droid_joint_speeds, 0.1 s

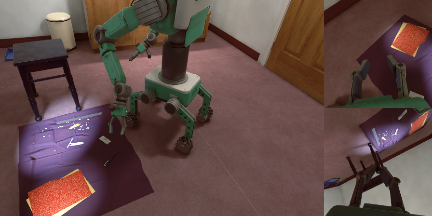R joints 74 29 44 110 143 -33 -22, 388 -55 387, 40 71 -58, -42 70 57, 13. L joints 62 -9 -26 120 23 34 -68, 42 535 318, -25 62 -75, 93 38 0, 45. Torso joints 11. Base. Camera -517 1115 1125, 36 -69 -63, -86 -50 5

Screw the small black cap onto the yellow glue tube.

[0.00, 0.00, 0.00, 0.00, 0.00, 0.00, 0.00, 0.91, 0.00, 0.00, 0.00, 0.00, 0.00, 0.00, 0.00, 0.61, 0.000, 0.199, 0.045, -0.62]
